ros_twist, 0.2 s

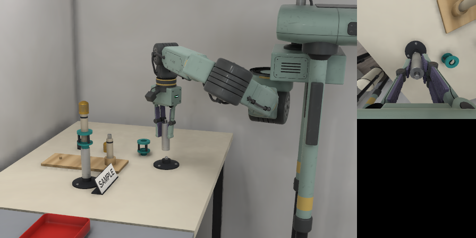R 541 43 113, 0 0 -100, 89 -45 0, 24. Base. Camera 171 1498 584, 21 -94 -28, -97 -22 1

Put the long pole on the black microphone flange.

twist: {linear: {x: 0.002, y: 0.000, z: -0.009}, angular: {x: 0.00, y: 0.00, z: 0.00}}
gripper: {position: 0.012}
cmd_vel: {linear: {x: 0.000, y: 0.000}, angular: {z: 0.00}}
